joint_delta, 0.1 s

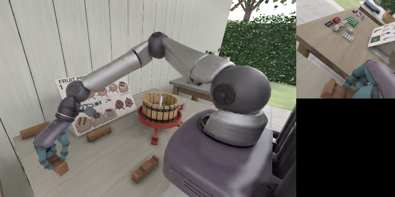R joints 20 78 64 95 139 -34 129, 444 303 854, -9 4 -100, -11 99 5, 10, tips 15 29 124, 15 66 125, 6 44 67, -10 40 59, -21 40 53. Torso joints 718. Base. Camera 30 362 1233, 58 -70 -41, -75 -66 6

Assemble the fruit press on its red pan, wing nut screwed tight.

R595490572523528355385490t504536484i506465484m500500498r500501499l500501498 B500500500
